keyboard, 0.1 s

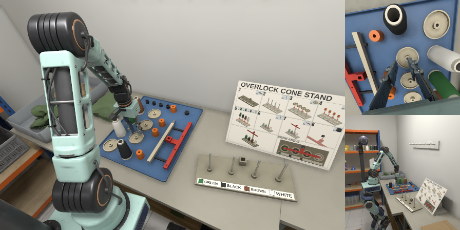R -262 680 631, 1 100 0, -95 1 33, 33. Base. Camera 757, -8 68 73, 99 11 0

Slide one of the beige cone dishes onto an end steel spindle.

> a3 f5 w2
